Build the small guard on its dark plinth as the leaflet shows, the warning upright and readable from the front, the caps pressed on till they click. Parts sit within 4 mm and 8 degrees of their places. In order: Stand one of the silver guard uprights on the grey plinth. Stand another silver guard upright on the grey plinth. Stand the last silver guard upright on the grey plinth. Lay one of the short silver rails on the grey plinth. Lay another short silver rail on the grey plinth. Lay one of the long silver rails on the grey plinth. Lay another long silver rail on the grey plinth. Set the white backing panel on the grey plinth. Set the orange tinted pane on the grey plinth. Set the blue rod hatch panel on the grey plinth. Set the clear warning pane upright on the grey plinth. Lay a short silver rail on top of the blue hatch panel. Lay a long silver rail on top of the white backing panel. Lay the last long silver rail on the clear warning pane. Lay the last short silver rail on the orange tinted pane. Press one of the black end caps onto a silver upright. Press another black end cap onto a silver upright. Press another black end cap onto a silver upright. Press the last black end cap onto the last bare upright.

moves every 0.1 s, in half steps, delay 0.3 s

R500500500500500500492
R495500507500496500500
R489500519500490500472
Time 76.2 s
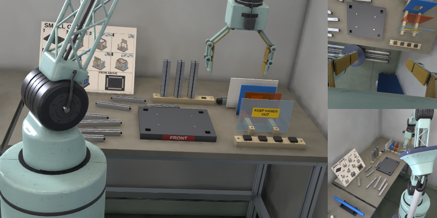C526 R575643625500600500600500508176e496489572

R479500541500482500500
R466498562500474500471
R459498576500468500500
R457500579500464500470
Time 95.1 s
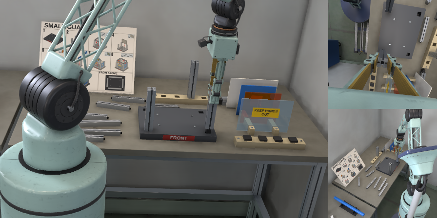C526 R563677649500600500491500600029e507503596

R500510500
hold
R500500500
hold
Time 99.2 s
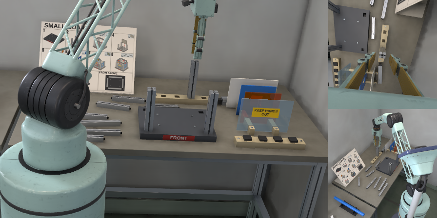C526 R550661726500600500492500600057e498523635

R499550502
R502554501
R500552500
R498546499
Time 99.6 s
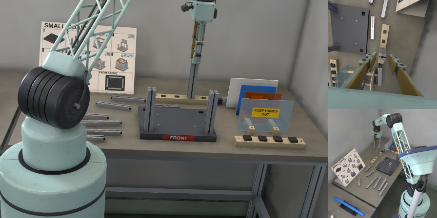C526 R549668726500600500492500600050e499525637

R500540500
R500526500
R500512500
R500504500
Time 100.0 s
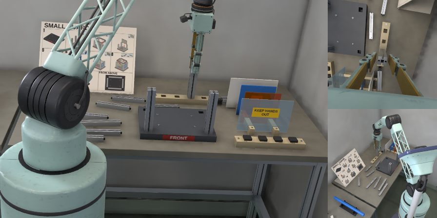C526 R549679726500600500492500600050e501530640

hold
hold
R500500500500500500460
R500500500500500500460
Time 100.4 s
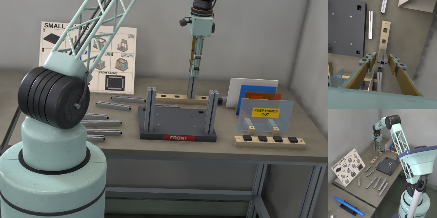C526 R550682726500600500492500600050e501531641

R500500500500500500460
R500498500500500500460
R500500500500500500467
hold
hold
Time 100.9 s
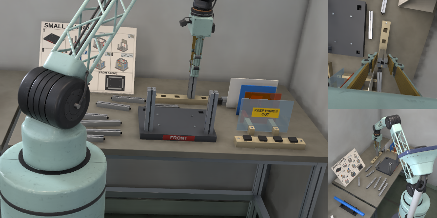C526 R550682726500600500492500600033e501531641

hold
R500486500
R500468500
R500446497
R503438492
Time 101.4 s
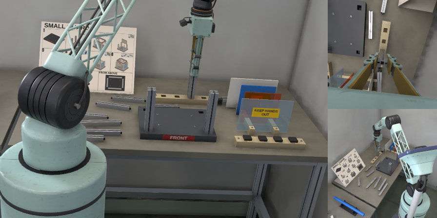C526 R550682726500600500492500600029e501531641

R506452477
R510472461
R517486434
R524490410
